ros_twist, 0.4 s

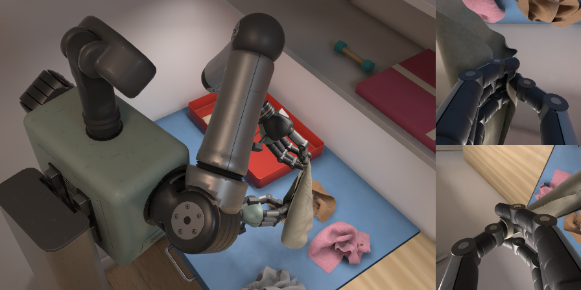R 483 -181 398, 15 -75 -65, -14 63 -76, 0, tips 0 -4 144, 23 -6 143, 0 10 150, -23 -6 143. L 492 -147 148, 83 -48 -27, 50 86 1, 0, tips 0 10 146, 23 4 145, 0 -7 148, -23 4 145. Base. Camera -284 -606 1349, 50 47 -73, 69 -73 1

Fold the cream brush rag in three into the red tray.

right_twist: {linear: {x: 0.000, y: 0.000, z: 0.000}, angular: {x: 0.00, y: 0.00, z: 0.00}}
right_gripper: {position: 0.000}
right_thumb: {thumb_x: 0.000, thumb_y: 0.000, thumb_z: 0.000}
right_index: {index_x: 0.000, index_y: 0.000, index_z: 0.000}
right_middle: {middle_x: 0.000, middle_y: 0.000, middle_z: 0.000}
right_ring: {ring_x: 0.000, ring_y: 0.000, ring_z: 0.000}
left_twist: {linear: {x: 0.000, y: 0.000, z: 0.000}, angular: {x: 0.00, y: 0.00, z: 0.00}}
left_gripper: {position: 0.000}
left_thumb: {thumb_x: 0.000, thumb_y: -0.003, thumb_z: -0.003}
left_index: {index_x: 0.000, index_y: 0.003, index_z: 0.000}
left_middle: {middle_x: 0.000, middle_y: 0.002, middle_z: -0.002}
left_ring: {ring_x: 0.000, ring_y: 0.000, ring_z: 0.000}
cmd_vel: {linear: {x: 0.000, y: 0.000}, angular: {z: 0.000}}
